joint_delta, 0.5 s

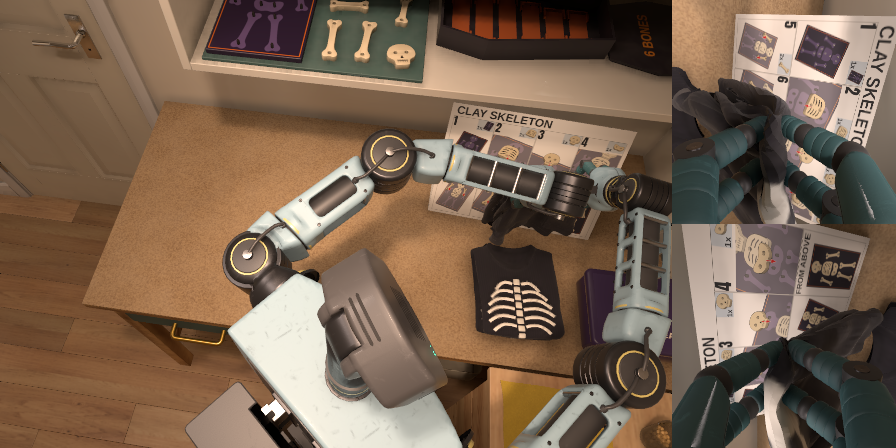R joints 89 9 -78 42 -90 60 -15, 716 -23 286, 43 44 -79, -56 -56 -62, 0, tips 18 -6 131, 19 10 132, -19 4 127, -19 -15 128. L joints 101 2 -101 61 -112 95 103, 624 68 286, 43 43 -79, 56 56 61, 1, tips 20 2 130, 19 -16 131, -19 -21 129, -19 -2 129. Torso joints 738. Base. Camera -50 -87 1164, 32 35 -88, 74 -68 0

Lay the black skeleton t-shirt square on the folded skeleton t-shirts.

R478508493515493478505500t501532478i500457465m500471477r500532479 L479502487509488485518499t499473480i500544468m500538477r500466469 B500500500
